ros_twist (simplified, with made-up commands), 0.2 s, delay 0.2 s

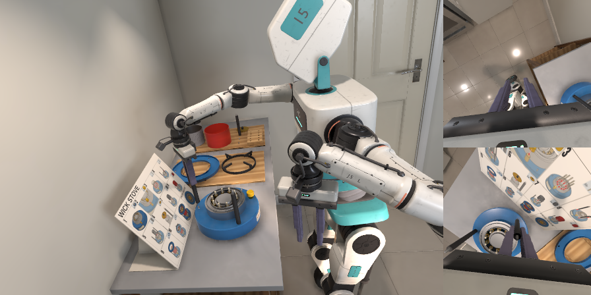R 584 -1 204, 0 0 -100, 49 -87 0, 17. L 220 421 256, 0 0 -100, 92 -39 0, 37. Base. Camera 335 972 829, 10 -89 -45, -98 -2 -18

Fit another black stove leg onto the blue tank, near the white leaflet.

right_twist: {linear: {x: 0.000, y: 0.000, z: 0.000}, angular: {x: 0.00, y: 0.00, z: 0.00}}
right_gripper: {position: 0.008}
left_twist: {linear: {x: 0.000, y: 0.000, z: 0.000}, angular: {x: 0.00, y: 0.00, z: 0.00}}
left_gripper: {position: 0.037}
cmd_vel: {linear: {x: 0.000, y: 0.000}, angular: {z: 0.00}}
